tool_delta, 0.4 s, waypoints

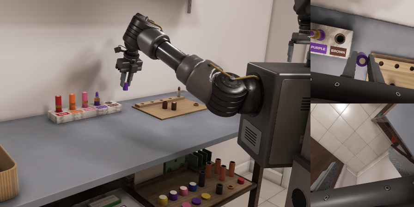R 689 197 1475, 0 100 0, -98 0 -17, 110. L -121 338 1424, -18 95 23, 79 0 61, 23. Base. Camera 460, 1 29 96, 100 -5 0

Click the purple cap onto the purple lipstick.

R500500500 L523401491503500491478 B500500500
